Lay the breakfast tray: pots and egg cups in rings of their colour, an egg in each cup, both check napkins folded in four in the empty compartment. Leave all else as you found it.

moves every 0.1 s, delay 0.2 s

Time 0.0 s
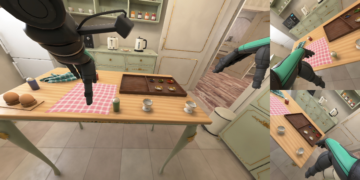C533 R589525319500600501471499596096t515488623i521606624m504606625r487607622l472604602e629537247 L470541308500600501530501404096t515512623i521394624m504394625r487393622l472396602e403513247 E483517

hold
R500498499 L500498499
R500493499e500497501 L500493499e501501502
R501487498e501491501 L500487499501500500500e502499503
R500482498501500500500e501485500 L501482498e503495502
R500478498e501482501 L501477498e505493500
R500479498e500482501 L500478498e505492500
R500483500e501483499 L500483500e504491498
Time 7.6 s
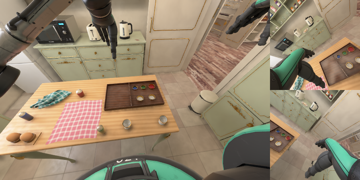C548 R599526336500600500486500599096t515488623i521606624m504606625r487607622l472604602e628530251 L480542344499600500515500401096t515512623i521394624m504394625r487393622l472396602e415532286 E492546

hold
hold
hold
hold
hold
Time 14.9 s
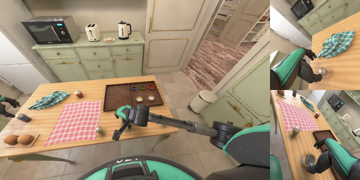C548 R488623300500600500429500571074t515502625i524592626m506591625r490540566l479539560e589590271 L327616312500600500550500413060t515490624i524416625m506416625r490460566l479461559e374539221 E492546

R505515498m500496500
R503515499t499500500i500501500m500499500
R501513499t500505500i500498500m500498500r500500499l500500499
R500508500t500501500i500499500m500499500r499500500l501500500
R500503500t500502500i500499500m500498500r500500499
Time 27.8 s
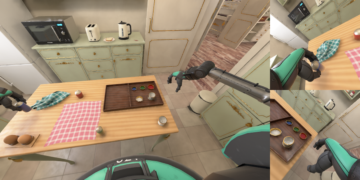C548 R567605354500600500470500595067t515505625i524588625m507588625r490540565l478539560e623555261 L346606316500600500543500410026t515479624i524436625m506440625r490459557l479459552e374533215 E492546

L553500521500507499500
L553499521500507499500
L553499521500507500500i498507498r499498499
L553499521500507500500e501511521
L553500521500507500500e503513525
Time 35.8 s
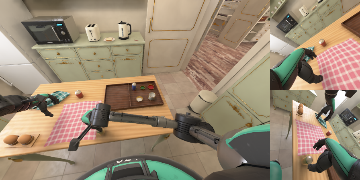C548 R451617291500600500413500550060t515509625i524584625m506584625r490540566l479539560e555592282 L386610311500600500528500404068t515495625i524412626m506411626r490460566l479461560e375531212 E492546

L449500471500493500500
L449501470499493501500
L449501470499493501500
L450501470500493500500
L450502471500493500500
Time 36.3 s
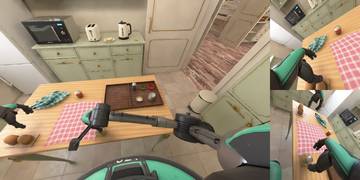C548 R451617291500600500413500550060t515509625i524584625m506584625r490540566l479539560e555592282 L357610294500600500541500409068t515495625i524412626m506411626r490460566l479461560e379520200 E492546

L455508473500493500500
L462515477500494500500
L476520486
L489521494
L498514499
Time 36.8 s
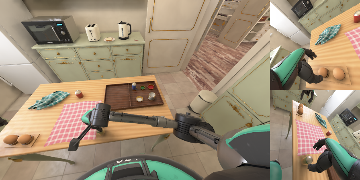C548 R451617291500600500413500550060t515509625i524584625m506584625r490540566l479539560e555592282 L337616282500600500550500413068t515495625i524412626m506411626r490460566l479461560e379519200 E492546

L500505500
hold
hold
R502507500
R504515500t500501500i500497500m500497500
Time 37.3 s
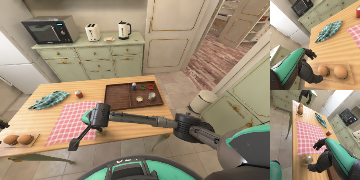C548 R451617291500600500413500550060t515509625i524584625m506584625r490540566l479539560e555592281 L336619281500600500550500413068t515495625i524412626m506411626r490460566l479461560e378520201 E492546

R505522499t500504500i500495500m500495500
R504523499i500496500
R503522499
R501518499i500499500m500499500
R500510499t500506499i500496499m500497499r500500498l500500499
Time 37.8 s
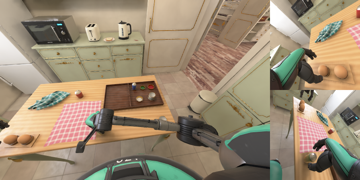C548 R453626291500600500413500550052t515513625i524580625m506580625r490540566l479539560e558594279 L336619281500600500550500413068t515495625i524412626m506411626r490460566l479461560e378520201 E492546

R500504500t500500499i500499500m500499500r499500500l501500500
Rt500500499i500501500r500500501l500500501
Rt500502500i500498500m500498500r500500501l500500501
Ri500499500m500499500
Rt500508500i500497500m500497500r500500498l500500498
Rt500499500i500501500m500500501r499500500l500500499
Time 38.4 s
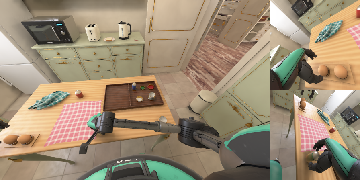C548 R453629291500600500413500550048t515515624i524578625m506578625r490540566l479539560e559594278 L336619281500600500550500413068t515495625i524412626m506411626r490460566l479461560e378520201 E492546

Rt500503500i500498500m500498500r500500499
Rt500499500r500500501l500500501
Rt500504500m500498499l501500500
Rt500501500i500499500m500498500l501500501
Rt500504500i500496500m500495500
Ri500496500
Rt500504500i500496500m500495500
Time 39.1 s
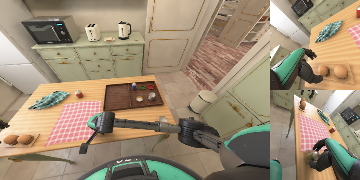C548 R453629291500600500413500550038t515521624i524575625m506574625r490540566l479539559e559594278 L336619281500600500550500413068t515495625i524412626m506411626r490460566l479461560e378520201 E492546

Rt500498500i500496500m500495500
Ri500496500m500495500
Ri500496500m500501500
Ri500496500m500502500
Ri500496500
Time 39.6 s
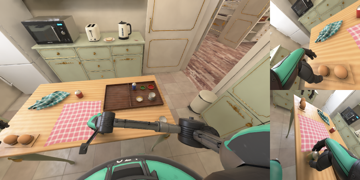C548 R453629291500600500413500550031t515520624i524568625m506567625r490540566l479539560e559594278 L336619281500600500550500413068t515495625i524412626m506411626r490460566l479461560e378520201 E492546

Ri500496500
Rt500502500i500501500m500499500
Rt500506499i500499499m500497499r500500499l500500499
Rr500500497l500500497
R500498500t500506499i500497499
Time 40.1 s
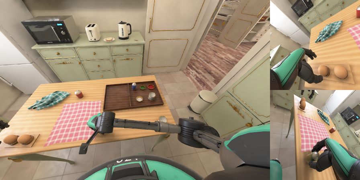C548 R453629291500600500413500550031t515520624i524564625m506569625r490540566l479539560e559594278 L336619281500600500550500413068t515495625i524412626m506411626r490460566l479461560e378520201 E492546

R500490500m500498500r500500497l500500497
R500479500t500506499i499496499m500497499r500500497l501500498
R501464501t501507499l501501498
R503453504t501508499i499496499m500497499r500500497l501501498e493488515
R510452514500502500500t501509499i499495499m500497499l500500498
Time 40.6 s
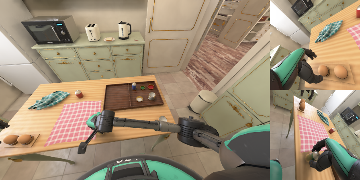C548 R453626291500600500413500550028t515522624i524565625m506567625r490540562l479539556e558594279 L336619281500600500550500413068t515495625i524412626m506411626r490460566l479461560e378520201 E492546

R519460527500504500500t501510498m500496499r500501497l500500498
R528476538500506500500i499494499l500500498
R533489545500508500500t501511498i499493499m500494499r500501498l500501498
R535498548500509499500
R535500549500508499500i499493498r499501499l500501499
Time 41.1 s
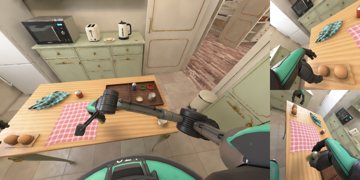C548 R460606301499600500416499554027t515523624i524565625m506567625r490541558l479540553e561588285 L336619281500600500550500413068t515495625i524412626m506411626r490460566l479461560e378520201 E492546

R535500549500508500500
R535500549500508500500
R535500548500508500500r500501499l500501499
R535500548500508500500
R535500548501509500500
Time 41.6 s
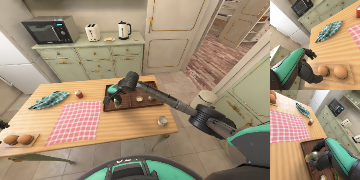C548 R480605328500600500426500567027t515523624i524564625m507566625r490542557l478541551e576584287 L336619281500600500550500413068t515495625i524412626m506411626r490460566l479461560e378520201 E492546

R535500548501509499500
R535500548500508499500
R535499548500508500500
R535499548501508500500
R535500548501508500500
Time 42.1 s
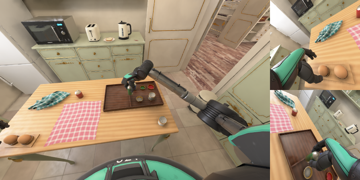C548 R498605353500600500436500577027t515523624i524564625m507566625r490542556l478542551e581579289 L336619281500600500550500413068t515495625i524412626m506411626r490460566l479461560e378520201 E492546

R533500547500508500500
R531500543500508500500
R524500534501506500500e499489509
R517499524501504500500
R509499512
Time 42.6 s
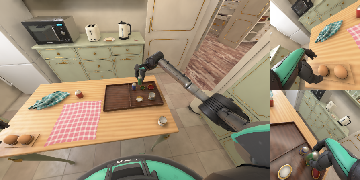C548 R514605376500600499448501585027t515523624i524564625m507566625r490542556l478542551e581574293 L336619281500600500550500413068t515495625i524412626m506411626r490460566l479461560e378520201 E492546

hold
hold
hold
R501507500
R501515500
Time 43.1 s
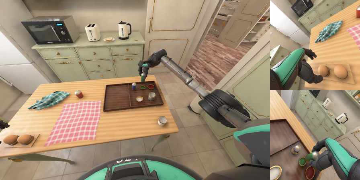C548 R518605381500600500450500586027t515523624i524564625m507566625r490542556l478542551e581572294 L336619281500600500550500413068t515495625i524412626m506411626r490460566l479461560e378520201 E492546

R501525499
R501531499
R502533499
R501530500
R500523500
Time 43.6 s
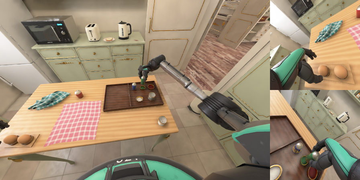C548 R518616381500600500450500586027t515523624i524564625m507566625r490542556l478542551e580576292 L336619281500600500550500413068t515495625i524412626m506411626r490460566l479461560e378520201 E492546

R500518499
R501514500
R501513500
R500508500
hold
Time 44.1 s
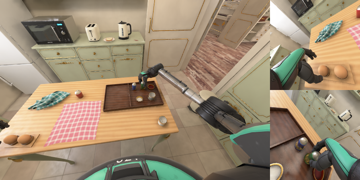C548 R518626381500600500450500586027t515523624i524564625m507566625r490542556l478542551e579579290 L336619281500600500550500413068t515495625i524412626m506411626r490460566l479461560e378520201 E492546

hold
hold
R500500501500500500500
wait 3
R500500500t502512498i500495499m499496498r500501500
hold
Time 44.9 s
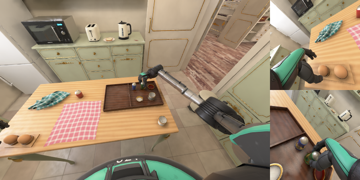C548 R518627381500600500450499586027t515522624i523563625m507566625r490542556l478542551e579579290 L336619281500600500550500413068t515495625i524412626m506411626r490460566l479461560e378520201 E492546

hold
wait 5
Rt500512497
Rt500507499i499497499m500498499
Rt500501500i500499500m500499500
Rt500499500i500501500m500501500
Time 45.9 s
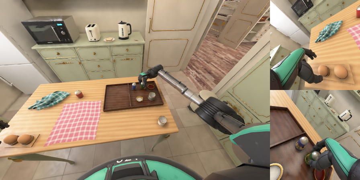C548 R518627381500600500450500586027t516523624i524563625m506566625r490543556l478542551e579579290 L336619281500600500550500413068t515495625i524412626m506411626r490460566l479461560e378520201 E492546

Rt500499500i500502500m500502500
Rt500498500i500503500m500503500
Rt500498500i500503500m500503500
Rt500493500i500511500m500508500r500499502l500499501
Rt500490500i500514500m500511500r500498506l501498505
Rt500494500m500510500r500499504l500498504
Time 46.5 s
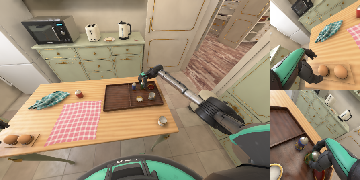C548 R518627381500600500450500586034t516519625i524567626m506570625r490543556l478542551e579579290 L336619281500600500550500413068t515495625i524412626m506411626r490460566l479461560e378520201 E492546

Rt499498500r500497504l501498504
Ri499502500r500498504l501499504
hold
R500496500l500500503
R501490499r500500502
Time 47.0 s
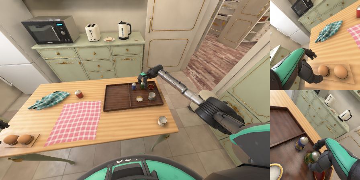C548 R518627381500600500450499586053t515512625i524580626m506581625r490540562l479539556e579579290 L336619281500600500550500413068t515495625i524412626m506411626r490460566l479461560e378520201 E492546

R501478499r500501501
R502464499r500501501
R509458498499501500500
R524462493499502500500
R539474489499503500500
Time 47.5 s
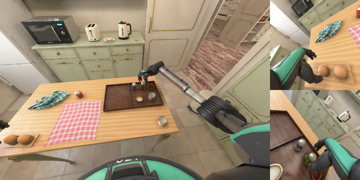C548 R519619381500600501450499586053t515512625i523581626m506581625r490540565l478539559e580577291 L336619281500600500550500413068t515495625i524412626m506411626r490460566l479461560e378520201 E492546

R549487486500504500500
R553495485500504500500
R554499484499504500500
R553498484499504500500
R553499484499504500500
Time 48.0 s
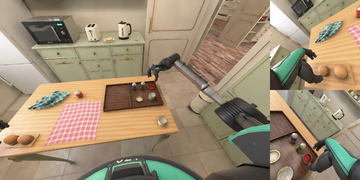C548 R540607375500600501455499589053t515512625i523581626m506581625r490540566l478539559e599573282 L336619281500600500550500413068t515495625i524412626m506411626r490460566l479461560e378520201 E492546

R553498484500504500500e534482472
R553498484500505500500e533478472
R553498485500505500500
R553499485499504500500
R552498485499504500500
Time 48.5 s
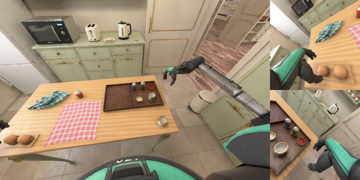C548 R565606367500600501462499592053t515512625i523581626m506581625r490540566l478539559e614566270 L336619281500600500550500413068t515495625i524412626m506411626r490460566l479461560e378520201 E492546

R551498485499504499500
R544499487499504499500
R533498490500503500500
R521499494
hold
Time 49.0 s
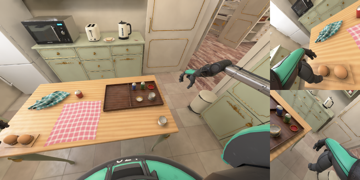C548 R592606359500600500469500595053t515512625i523581626m506581625r490540566l478539559e626547256 L336619281500600500550500413068t515495625i524412626m506411626r490460566l479461560e378520201 E492546

hold
R500500500
hold
hold
hold
L501506497
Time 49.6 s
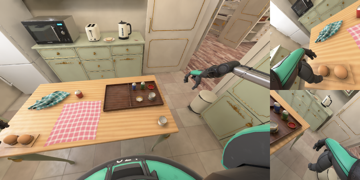C548 R596605358500600500470500595053t515512625i523581626m506581625r490540566l478539559e627545255 L336619281500600500550500413068t515495625i524412626m506411626r490460566l479461560e378520201 E492546

L501514495t500498500i500501500m500503500
L502521494t500495500i500503500m500505500
L501522495
L501521497i500503500
L500517499t500498500i500500499m500502500
L500510500t500494500i499502500m500504500r500500498l500499498
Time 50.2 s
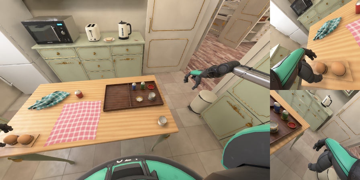C548 R596605358500600500470500595053t515512625i523581626m506581625r490540566l478539559e627545255 L336627279500600500550500413061t515491625i524414626m506416626r490460566l479461560e377523203 E492546

Lt499500500i499500500m500501500r500500501l500499500
Lt500501500i500501500m500499500r500500501
Lt500498500i500502500m500502500r500500501l500500501
Lt500497500i501504500
Lt500499500i500501500m500501500
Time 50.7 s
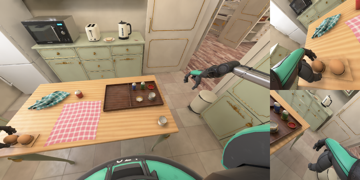C548 R596605358500600500470500595053t515512625i523581626m506581625r490540566l478539559e627545255 L337631279500600500550500413057t515489625i523415626m506418626r490460566l478460559e377525205 E492546

Lt500495499i500503499m500503499r500500499l501500499
Lt500499500i500502500m500503500r500500499l501500500
Lt500496500i500505500m500505500r501500500
Lt500496500i500505500m500505500r500500501
Li500505500m500505500
Lt500496500i500505500m500505500
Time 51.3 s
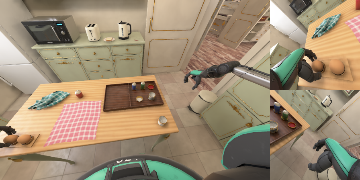C548 R596605358500600500470500595053t515512625i523581626m506581625r490540566l478539559e627545255 L337631279500600500550500413046t515484624i524422625m506424625r490460566l479461559e377525204 E492546

Lt500496500i500504500m500505500
Li500505500m501505500
Lt500501500i500505500m501505500
Lt500498500i500501500m500501500
Lt500492499i500501500m500502499r500500498l500500498
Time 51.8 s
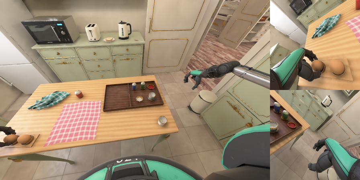C548 R596605358500600500470500595053t515512625i523581626m506581625r490540566l478539559e627545255 L337631279500600500550500413036t515480624i524428625m506430626r490460566l479460560e377525204 E492546

Lt501490499r500500497
Lt501490498i499503499m500504498r500500497l500500497
Li499504499r500500497
Lm500505499r500500497l501500498
Lt500492499r500500497l501499498
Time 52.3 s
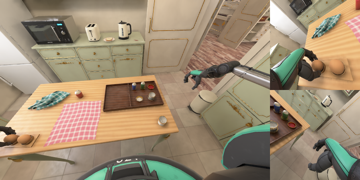C548 R596605358500600500470500595053t515512625i523581626m506581625r490540566l478539559e627545255 L337631279500600500550500413034t515478624i524428625m506430625r490460563l479460557e377525204 E492546

L500498500r500500497l500499498
L500491500
L500480500r500499498l500500498
L500466500
L502454500
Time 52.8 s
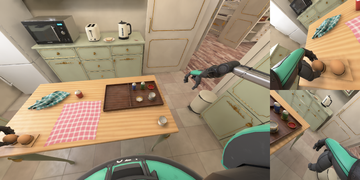C548 R596605358500600500470500595053t515512625i523581626m506581625r490540566l478539559e627545255 L337627279500600500550500413034t515479625i524428625m507431626r490460559l479459554e377523203 E492546

L510449503500501500500r500499499l500499499
L520452507500502500500
L534467513500505500500
L546482518500508499500
L553494520500509499500e501500498
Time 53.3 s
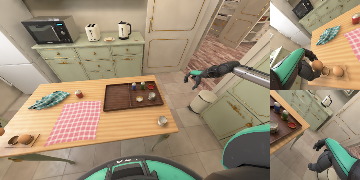C548 R596605358500600500470500595053t515512625i523581626m506581625r490540566l478539559e627545255 L344605282499600500547501412034t515479625i524428625m507431626r490459558l478459552e383511196 E492546

L554498520500508500500
L555500521500508500500
L555500521500508499500
L555500520500509499500
L555499520500509500500
